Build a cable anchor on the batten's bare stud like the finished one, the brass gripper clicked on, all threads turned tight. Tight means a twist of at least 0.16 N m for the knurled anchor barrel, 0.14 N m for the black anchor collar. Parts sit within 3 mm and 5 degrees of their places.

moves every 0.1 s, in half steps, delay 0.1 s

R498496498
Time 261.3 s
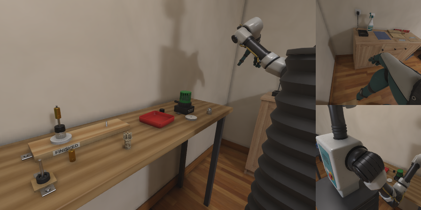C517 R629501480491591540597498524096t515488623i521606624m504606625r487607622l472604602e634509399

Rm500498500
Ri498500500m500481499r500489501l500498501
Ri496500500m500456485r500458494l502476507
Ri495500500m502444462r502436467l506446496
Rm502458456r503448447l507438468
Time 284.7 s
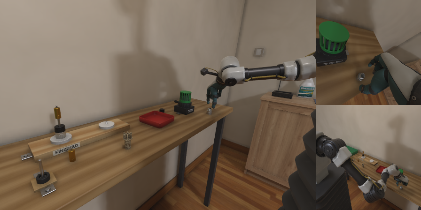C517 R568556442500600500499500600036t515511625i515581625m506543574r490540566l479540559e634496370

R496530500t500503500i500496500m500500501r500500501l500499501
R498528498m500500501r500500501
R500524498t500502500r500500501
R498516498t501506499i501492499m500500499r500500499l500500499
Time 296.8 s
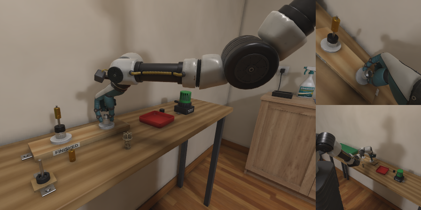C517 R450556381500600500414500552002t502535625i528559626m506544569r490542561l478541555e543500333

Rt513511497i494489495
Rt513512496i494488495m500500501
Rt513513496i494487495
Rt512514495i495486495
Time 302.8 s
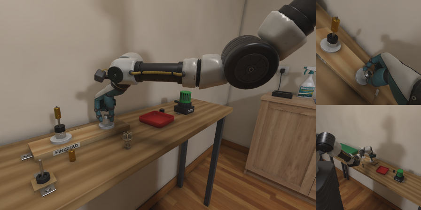C517 R450556381500600500414500552005t504533625i526561626m506544570r490542562l479541556e543500333

Rt512513496i494487495
Rt511515495i495487495
R502496496t511516495i496486495
hold
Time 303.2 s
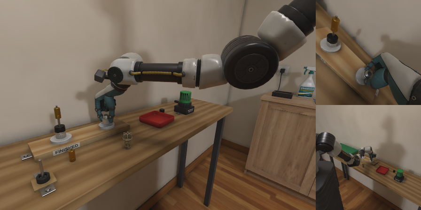C517 R450556381500600500414500552010t512529625i518564626m506544570r490542562l479541556e543500333

Rt501498500i498502500
Rt500495499i500505500
Rt499496499
Rt494498500i505502500
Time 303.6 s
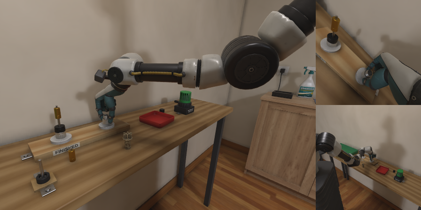C517 R450556380500600500414500552015t514526624i515568626m507544570r490542562l479541556e543500333

Rt488502500i511498500
Rt485506500i514494500
Rt489509500i511492500
Rt497510500i503491499
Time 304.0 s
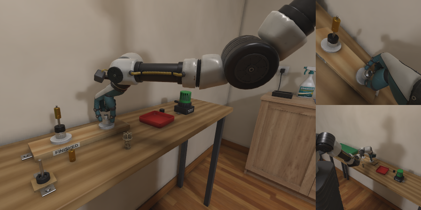C517 R450556380500600500414500552012t501528625i528565626m506544570r490542562l479541556e543500333

Rt507513499i496488497
Rt512515498i493485495
Rt514509499i494489496
hold
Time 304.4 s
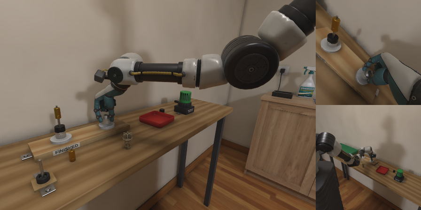C517 R450556380500600500414500552000t500536624i529558625m506544570r490542562l479541556e543500333

Rt513508498i493490496
Rt513510497
Rt513511496i493489495
Rt513513496i494488495
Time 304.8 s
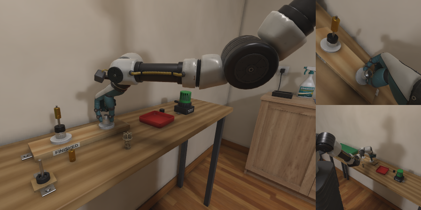C517 R450556381500600500414500552006t505532625i525561626m506544570r490542562l479541556e543500333

Ri494487495
Rt511515495i495486495
hold
Rt502500499i497501500
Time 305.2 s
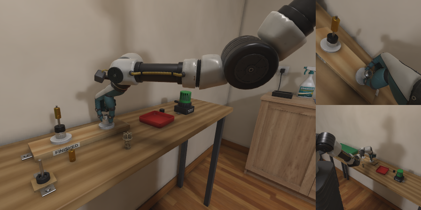C517 R450556381500600500414500552010t513529625i516564625m506544570r490542562l479541556e543500333

Rt500497500i499504500
Rt500496500i500505500
R502496498t497497500i504503500
Rt491500500i510500500
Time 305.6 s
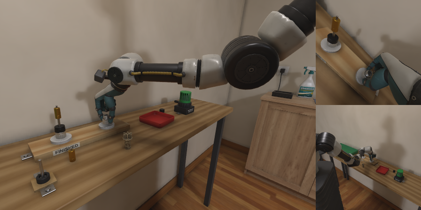C517 R450556380500600500414500552016t514526625i515568625m507544570r490542562l479541556e543500333

Rt486505500i514495500
Rt486508500i513493500
Rt493509499i506492499
Rt503512499i498489498
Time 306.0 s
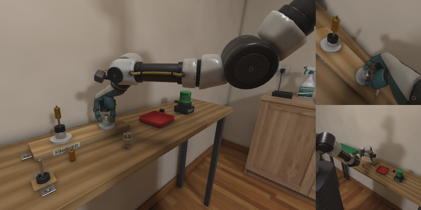C517 R450556380500600500414500552009t499530625i530564626m506544570r490542562l479541556e543500333

Rt511514498i493486496
Rt512514498i493486496
Rt513508499i494490496
Rt514508499i494490496
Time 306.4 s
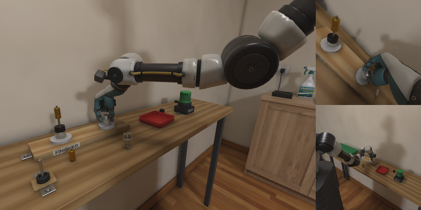C517 R450556381500600500414500552000t500536624i529558625m506544570r490542562l479541556e543500333

Rt514509498i493490495
Rt513511497i493489495
Rt513512496i494488495
Rt512514495i494487495
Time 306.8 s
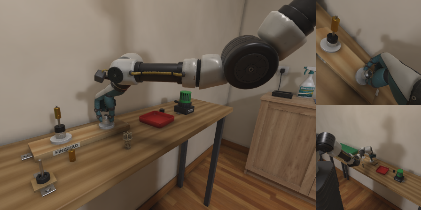C517 R450556381500600500414500552007t506531625i523562625m506544570r490542562l479541556e543500333

Rt512515495
Ri497486495
hold
Rt501498499i498503500
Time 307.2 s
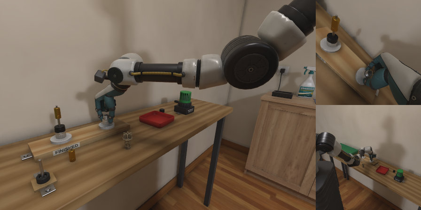C517 R450556381500600500414500552010t513529625i516564625m506544570r490542562l479541556e543500333

Rt500495499i499505500
Rt499496500i501505500
Rt493499500i506502500
Rt488503500i512497500
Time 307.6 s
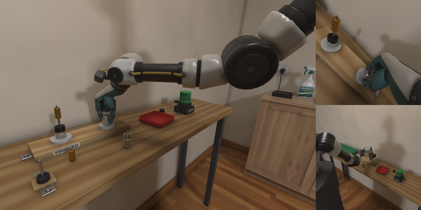C517 R450556380500600500414500552017t513525624i516569625m506544570r490542562l479541556e543500333

Rt485507500i514493500
Rt490508500i510492500
Rt499510500i502490499
Rt508514499i494487497
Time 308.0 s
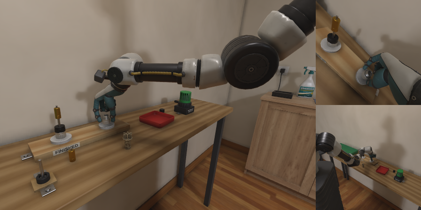C517 R450556381500600500414500552007t498531624i531562626m506544570r490542562l479541556e543500333

Rt512515498i492485495
Rt513509499i493489496
Rt513509499i494490496
Rt514509498i494490496
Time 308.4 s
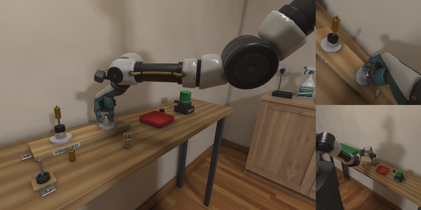C517 R450556380500600500414500552002t501535625i528559625m506544570r490542562l479541556e543500333

Rt513511497i494489495
Rt513512496i494488495
Rt512513496i494488495
Rt512514495i495487495
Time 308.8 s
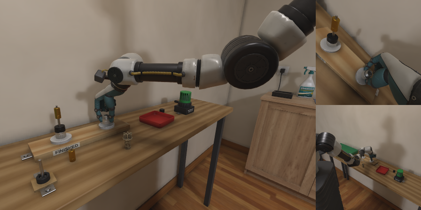C517 R450556381500600500414500552008t507530625i523563626m506544570r490542562l479541556e543500333

Rt511516495i496486495
hold
Rt502499500i497501500
Rt500496499i499504500
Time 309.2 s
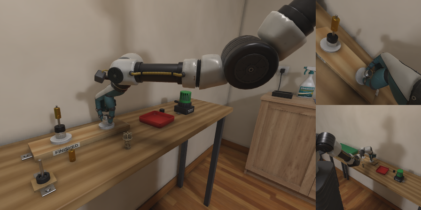C517 R450556381500600500414500552011t515529625i516564625m506544570r490542562l479541556e543500333

Rt499496499i500505500
Rt495498499i504503499
Rt489501500i510499500
Rt485505500i514495500
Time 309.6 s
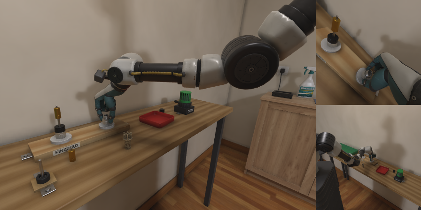C517 R450556380500600500414500552017t512525624i518569625m506544570r490542562l479541556e543500333

Rt487508500i512493500
R502496498t495509500i505491499
Rt505512500i497488498
Rt512515499i493485496
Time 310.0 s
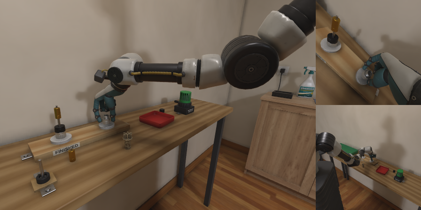C517 R450556381500600500414500552004t498533624i530560625m506544570r490542562l479541556e543500333

Rt514510500i493489497
Rt513509499
Rt513509498i494490496
Rt513511497i494489495
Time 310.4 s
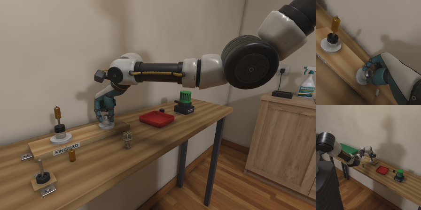C517 R450556381500600500414500552004t503533625i527560626m506544570r490542562l479541556e543500333

Rt513511497i494488495
Rt513513496i494488495
Rt512514495i494487495
Rt511515495
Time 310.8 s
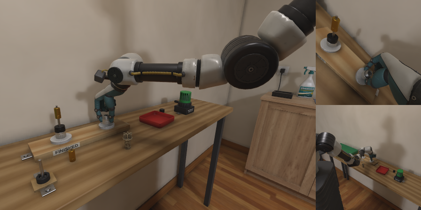C517 R450556381500600500414500552009t508530625i522563626m506544570r490542562l479541556e543500333

Rt510516495i497485495
Rt503500499i497501499
Rt501497499i498503499
Rt500496500i499505500
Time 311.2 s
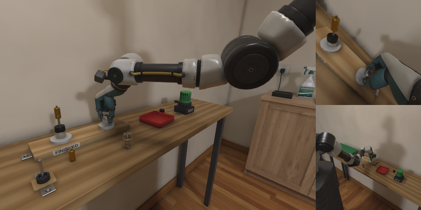C517 R450556381500600500414500552012t514528625i515566625m506544570r490542562l479541556e543500333

Rt498497500i503503500
Rt492500500i508501500
Rt487504500i513496500
Rt485507500i513493500
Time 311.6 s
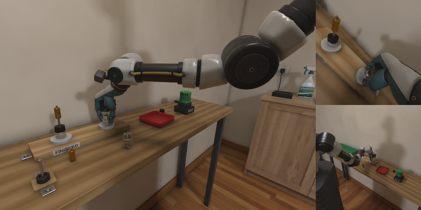C517 R450556380500600500414500552016t509525624i520569625m506544570r490542562l479541556e543500333

Rt491508500i508492500
Rt501511499i500490498
Rt510514499i494486497
Rt512515498i492485496
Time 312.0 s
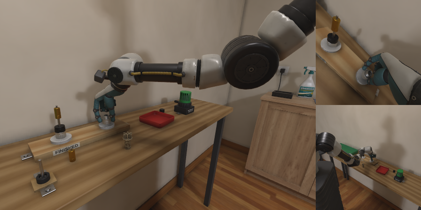C517 R450556380500600500414500552002t499535624i530559625m506544570r490542562l479541556e543500333

Rt514509499i494489497
Ri494490496
Rt514509498i494490495
Rt513511497i493489495
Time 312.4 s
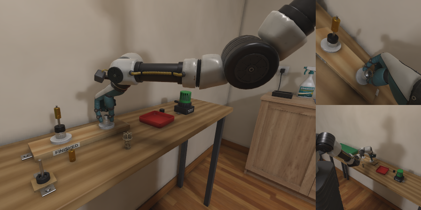C517 R450556381500600500414500552004t503533625i527560626m506544570r490542562l479541556e543500333

Rt513512496
Rt512513496i494487495
Rt512515495
Ri496486495
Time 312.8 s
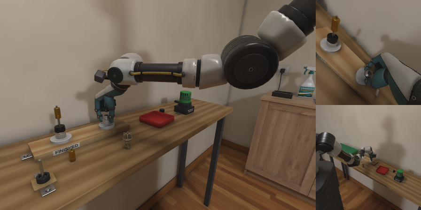C517 R450556381500600500414500552009t509530625i520563626m506544570r490542562l479541556e543500333

Rt509516495
Rt502499499i497502499
Rt500496499i499505499
Ri501505500
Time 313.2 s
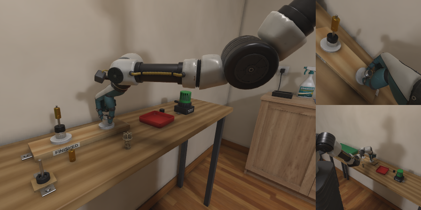C517 R450556381500600500414500552012t514528625i515566625m507544570r490542562l479541556e543500333

Rt494498500i506502500
Rt488502500i511498500
Rt485506500i514493500
Rt489508500i511492500
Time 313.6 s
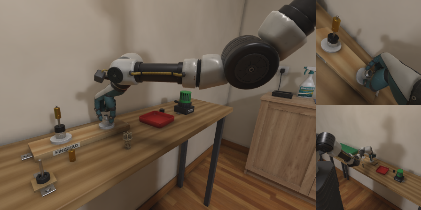C517 R450556380500600500414500552015t506526624i523568625m506544570r490542562l479541556e543500333

Rt497510500i503491499
Rt507513499i496488497
Rt512515498i492485496
Rt513509499i493489497
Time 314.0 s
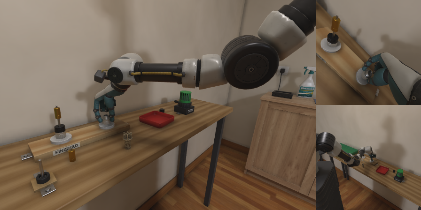C517 R450556380500600500414500552001t500536624i529558625m506544570r490542562l479541556e543500333

Rt513508499
Rt513509499i494490496
Rt513510497i494489495
Rt513512497i494489495
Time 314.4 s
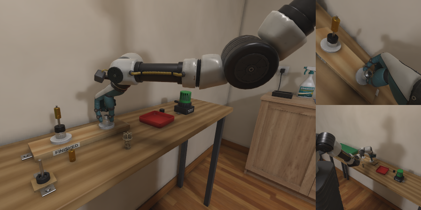C517 R450556381500600500414500552005t503533625i526561626m506544570r490542562l479541556e543500333

Rt513513496i494488495
Rt512514495i495487495
Rt511515495i496486495
hold
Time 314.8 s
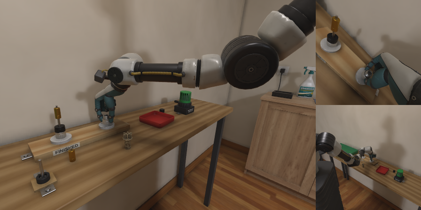C517 R450556381500600500414500552010t511529625i518564626m506544570r490542562l479541556e543500333

Rt502500500i497501500
Rt501497500i499504500
Rt500496500i500505500
Rt497497499i503503499
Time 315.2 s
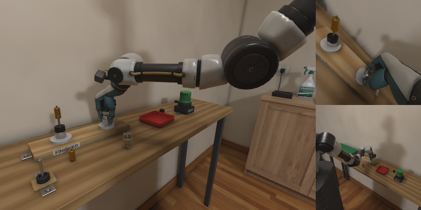C517 R450556380500600500414500552014t514527625i515567626m507544570r490542562l479541556e543500333

Rt491500500i509500500
Rt486505500i513495500
Rt486508500i513492500
Rt493509499i507492499
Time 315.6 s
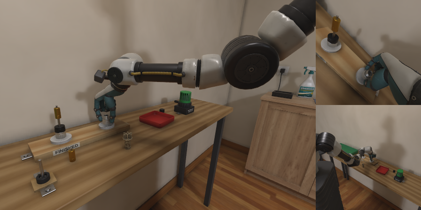C517 R450556380500600500414500552013t503527625i526566626m506544570r490542562l479541556e543500333

R502496498t503512499i499489498
Rt511514498i493486496
Rt512514498i492486496
Rt513508500i493490497
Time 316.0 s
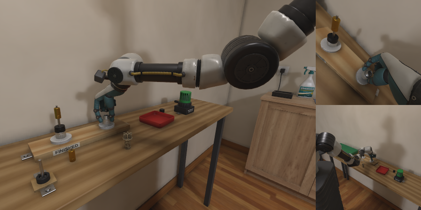C517 R450556380500600500414500552000t500536624i529558625m506544570r490542562l479541556e543500333

Rt514508499i494490496
Rt514509498i494489495
Rt513511497i494489495
Rt513512496i494488495
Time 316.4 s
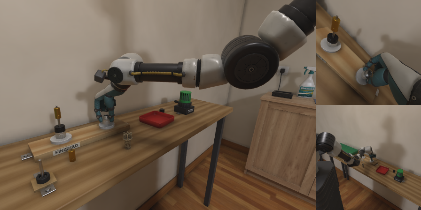C517 R450556381500600500414500552006t504532625i525561626m506544570r490542562l479541556e543500333

Rt513514495i495487495
Rt512515495i496486495
Ri497486495
hold
